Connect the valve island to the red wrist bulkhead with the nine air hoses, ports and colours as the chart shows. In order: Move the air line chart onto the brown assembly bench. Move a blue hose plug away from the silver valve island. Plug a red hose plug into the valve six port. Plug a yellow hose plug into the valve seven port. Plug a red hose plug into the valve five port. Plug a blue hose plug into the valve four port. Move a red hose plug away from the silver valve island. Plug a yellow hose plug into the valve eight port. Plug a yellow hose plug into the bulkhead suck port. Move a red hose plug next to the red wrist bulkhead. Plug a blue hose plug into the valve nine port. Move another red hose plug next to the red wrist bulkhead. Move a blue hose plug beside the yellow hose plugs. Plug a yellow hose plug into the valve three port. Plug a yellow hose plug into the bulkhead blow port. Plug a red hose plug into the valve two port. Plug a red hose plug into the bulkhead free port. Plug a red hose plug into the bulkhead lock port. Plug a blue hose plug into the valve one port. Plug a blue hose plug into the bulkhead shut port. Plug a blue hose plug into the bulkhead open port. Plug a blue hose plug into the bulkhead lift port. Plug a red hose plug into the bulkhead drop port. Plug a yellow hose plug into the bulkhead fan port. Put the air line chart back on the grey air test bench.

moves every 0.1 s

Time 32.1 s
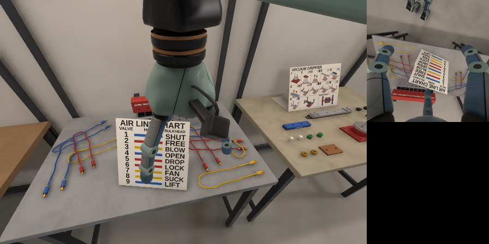C542 R496554294500600500401500516142t500418647i571541647m429541647e551512231

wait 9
Rt500501500i499500500m501500500
Rt500512500i490494500m510494500
hold
Rt500510499i491495499m509495499
Rt500507499i491495499m509495499
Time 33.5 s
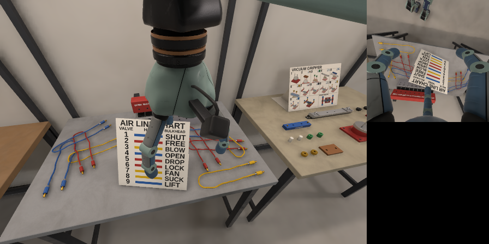C542 R496554294500600500401500516124t500430647i560535647m440535647e551512231

Rt500506500i490495500m510495500
Rt500505500i490494500m510494500
Rt500506500i489494500m511494500
Rt500507500i490494500m510494500
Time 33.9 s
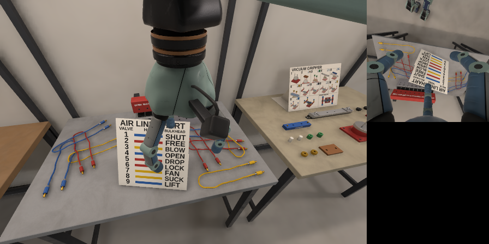C542 R496554294500600500401500516101t500437646i549528647m451528647e551512231

Rt500508500i490494500m510494500
Rt500508500i490494496m510494496
Rt500509500i490494492m510494492
Rt500509500i488493487m512493487
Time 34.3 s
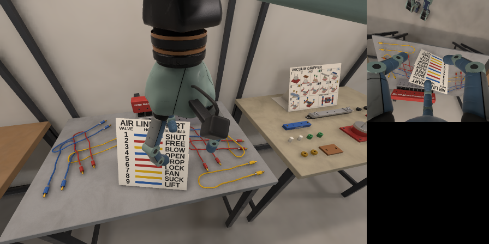C542 R496554294500600500401500516074t500448646i536521643m464521643e551512231

Rt500510499i490494490m510494490
Rt500512493i496498494m504498494
Rt500512490i498499498m502499498
Rt500512488
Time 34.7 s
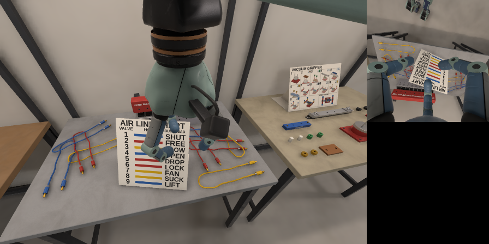C542 R496554294500600500401500516052t500460643i527516633m473516633e551512231

Rt500509495i496497498m504497498
Rt500508499i487492493m513492493
Rt500497502i500499500m500499500
Rt500499498i501501501m499501501
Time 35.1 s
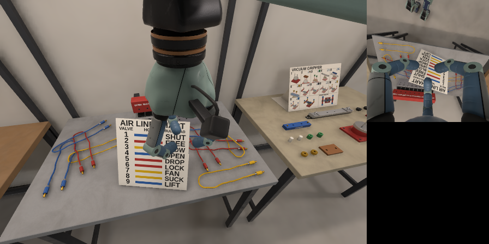C542 R496554294500600500401500516033t500471636i519511629m481511629e551512231

Ri507504503m493504503
Rt500501497
hold
hold
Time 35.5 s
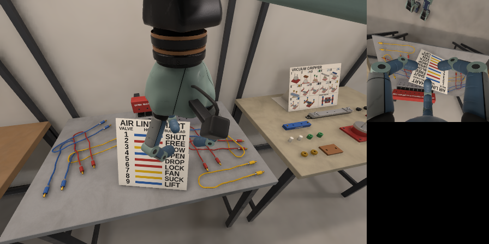C542 R496554294500600500401500516044t500470633i526515632m474515632e551512231

R500499500
R500493500e500493500
R500485500e500484499
R500479501e500477499
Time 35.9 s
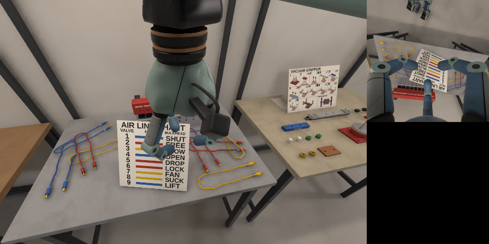C542 R496554294500600500401500516044t500470633i526515632m474515632e551513231

R500477502e499475498
R500480501e500475498
R500489500e500481497
hold
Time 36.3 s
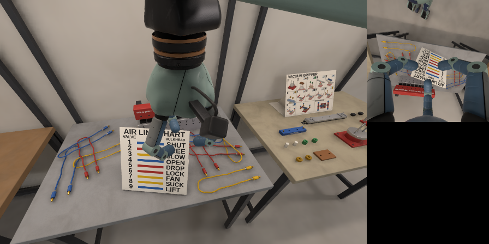C542 R496555295500600500401500516044t500470633i526515632m474515632e551512231

R500501499
hold
hold
hold
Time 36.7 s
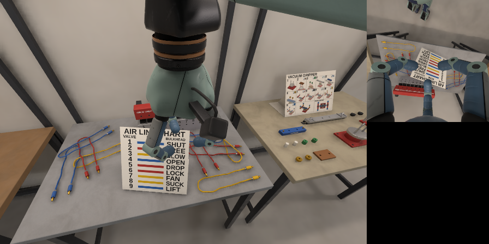C542 R496555295500600500401500516044t500470633i526515632m474515632e551512231

hold
B501502501
B502506503
B504510506
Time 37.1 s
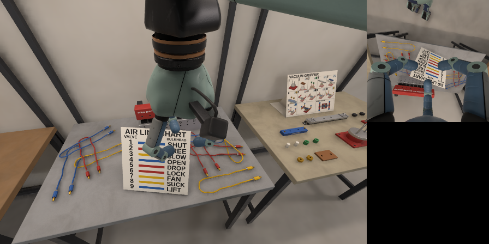C542 R496555295500600500401500516044t500470633i526515632m474515632e551512231

B505513508
B506517509
B507520511
B508523513
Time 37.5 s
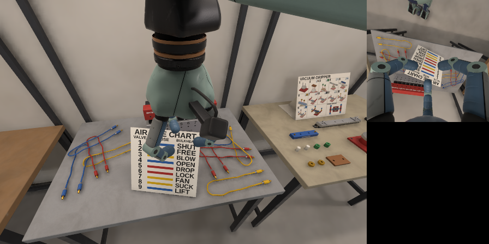C542 R496555295500600500401500516044t500470633i526515632m474515632e551512231

B509526515
B510528516
R500500500 B511531517
B511533518
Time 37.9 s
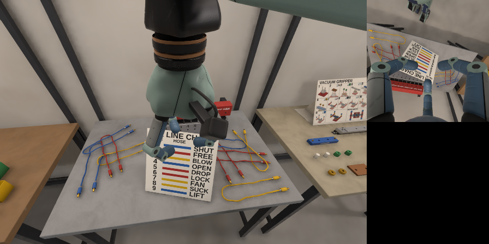C542 R496555294500600500401500516044t500470633i526515632m474515632e551512231

B512535520
B512536520
B513537521
B513537521
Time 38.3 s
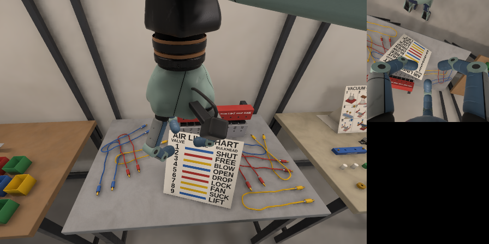C542 R496555294500600500401500516044t500470633i526515632m474515632e553512230

B513538522
B513538522
B513539522
B513538521
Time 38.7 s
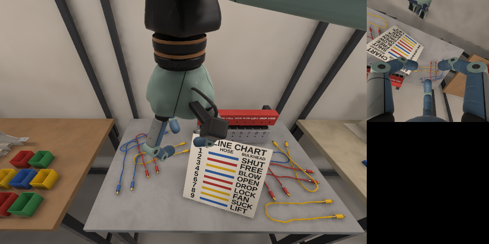C542 R496555294500600500401500516044t500470633i526515632m474515632e553512230

B513536520
B512535519
B511533519
B511531518
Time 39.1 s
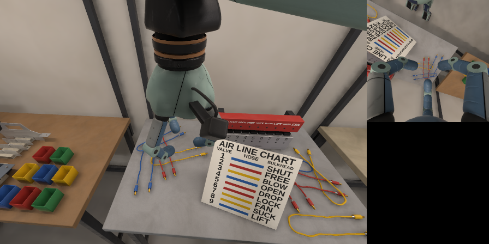C542 R496555294500600500401501516044t500470633i526515632m474515632e553512230

B510529516
B510527515
B509524514
B507521512
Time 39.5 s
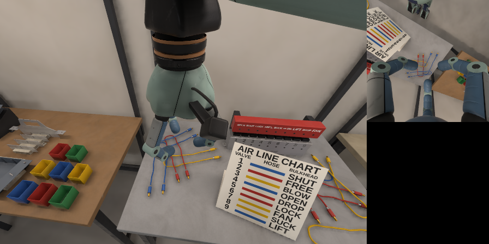C542 R496555294500600499401501516044t500470633i526515632m474515632e552512230

B506518510
B505515508
B504511506
B503508504
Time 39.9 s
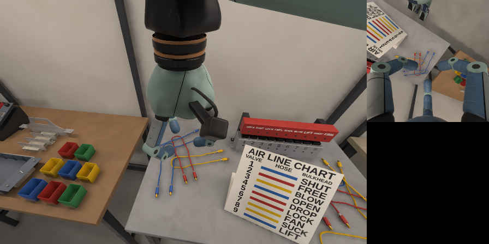C542 R496555294500600500401501516044t500470633i526515632m474515632e551512231

B502504503
hold
hold
hold
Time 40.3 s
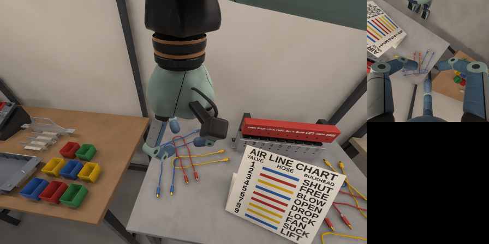C542 R496555294500600500401500516044t500470633i526515632m474515632e551512231

hold
hold
R510504504499505499500
R522509509498510497500
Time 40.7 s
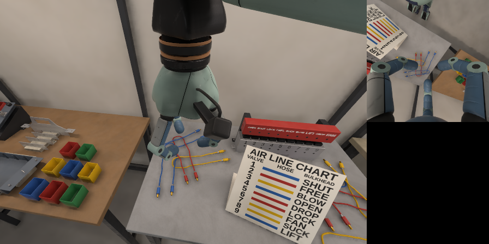C542 R499557296501600498402502521044t500470633i526515632m474515632e551512231

R533514513496515496500
R540518516495520494500
R542519518495523493500
R542519518495524493500
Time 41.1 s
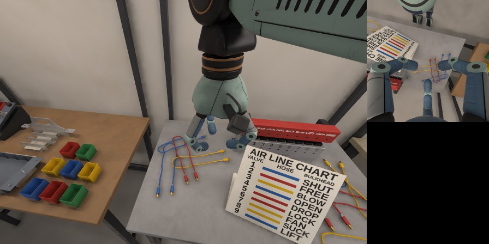C542 R516564302507599489414512549044t500470633i526515632m474515632e550512231

R541518517496523494500
R540517516496522494500
R540517516495523493500
R539517516495523493500
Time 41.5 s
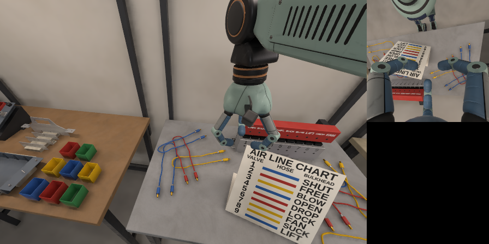C542 R534572309510597478437523574044t500470633i526515632m474515632e548512237

R540518517495523493500
R540518517495523494500
R541518517495523494500
R543519517496523494500
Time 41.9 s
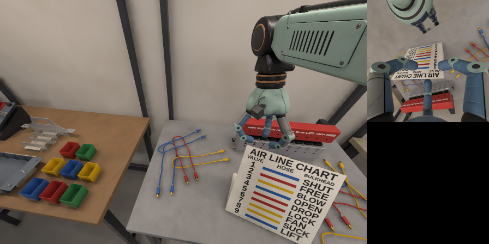C542 R552579315508594467469534589044t500470633i526515632m474515632e549515248

R543519517496523494500
R544519517496522493500
R546520519497522493500
R548521519497522494500
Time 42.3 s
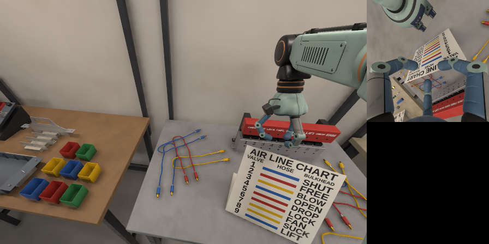C542 R572588323503591459505541591044t500470633i526515632m474515632e554520262

R547521518497520494500
R546523517498518494500
R544527515498516495500
R538529510496513496500
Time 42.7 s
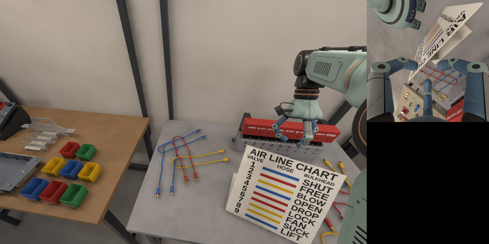C542 R590597329498589455529543585044t500470633i526515632m474515632e564529276

R521528501494509498500
R504524494494504500500
R497514494496501500500
hold
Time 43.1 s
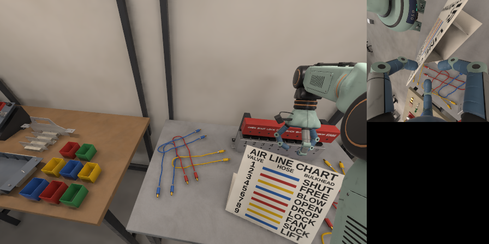C542 R595607328495585448537550578044t500470633i526515632m474515632e568534281

R500500500
hold
R500500500501501502500
R499502498504505508500
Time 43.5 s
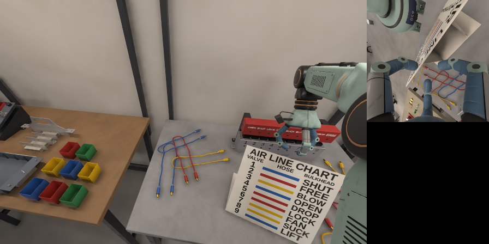C542 R595607328492586449537550579044t500470633i526515632m474515632e568534281

R500504495507510515500
R500504493508513519500
R500504494509513520500
R499505494509512520500
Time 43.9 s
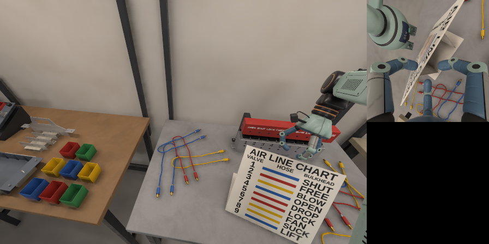C542 R593609326460585465537550578044t500470633i526515632m474515632e574533277

R499505494509512519500
R499506494509513519500
R499507494509512518500
R497512492505507511500
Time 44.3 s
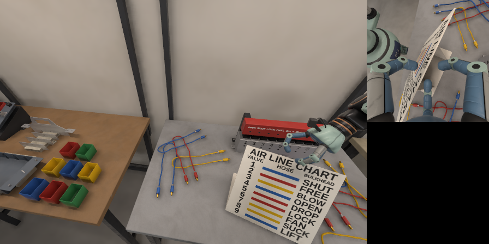C542 R592612324434574485537550578044t500470633i526515632m474515632e581532272

R495517490
R495517491
R497513493500500500500
R499507496
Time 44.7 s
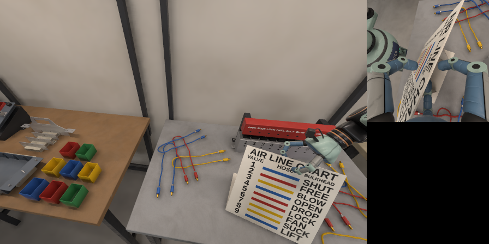C542 R590618320433572486537550578044t500470633i526515632m474515632e582532271

hold
hold
R500500500t500503500i496498500m504498500
hold
Rt500506500
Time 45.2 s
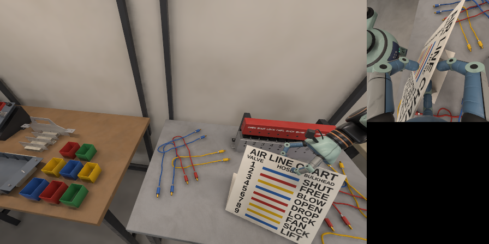C542 R590618320433573486537550578038t500472633i523513632m477513632e582532271

Rt500505500i496498500m504498500
Rt500504500i496498500m504498500
Rt500503500
Rt500503500i496498500m504498500
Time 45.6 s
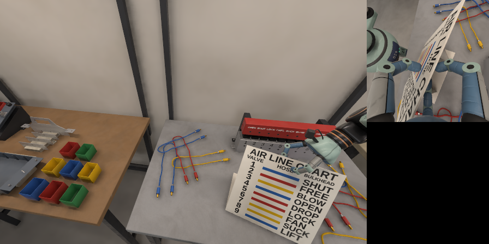C542 R590618320433573486537550578029t500478633i519511632m481511632e582532271

Rt500503500i496498501m504498501
Rt500503500
Rt500504500i496497500m504497500
Rt500504500i495497500m505497500
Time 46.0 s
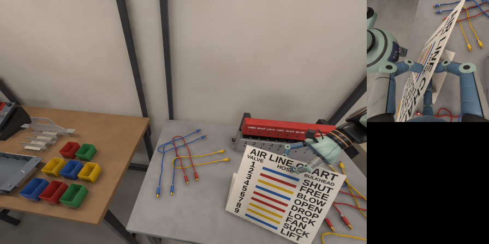C542 R590618320433573486537550578019t500482633i515509633m485509633e582532271

Rt500504500i495497500m505497500
Rt500504500i495497500m505497500
Rt500504500i495497500m505497500
Rt500505500i495497500m505497500
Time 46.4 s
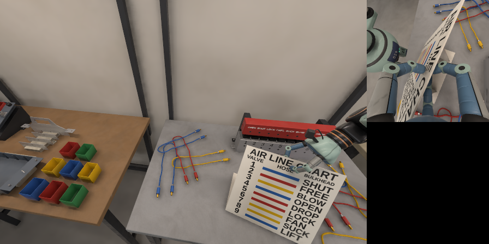C542 R590618320433573486537550578007t500487633i509505633m490505633e582532271

Rt500505499i495497499m505497499
Rt500503499i499499499m505497499
Rt500506495i491494492m509494492
Rt500513489i482489482m517489482
Rt500518484i477486474m522486474
